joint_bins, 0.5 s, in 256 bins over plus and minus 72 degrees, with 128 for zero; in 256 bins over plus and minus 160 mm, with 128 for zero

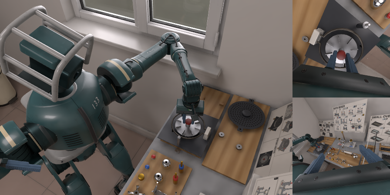R joints 108 89 -49 123 -50 73 9, 316 -244 458, 56 68 -47, 73 -67 -10, 110. L joints 87 95 -87 131 90 -90 162, 297 381 105, -1 1 -100, -81 -58 0, 27. Torso joints 378. Base. Camera 672 -185 994, -51 45 -74, 70 71 -6

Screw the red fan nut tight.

129 128 127 128 128 128 128 255 128 128 128 128 128 128 32 41 128 128 128 128
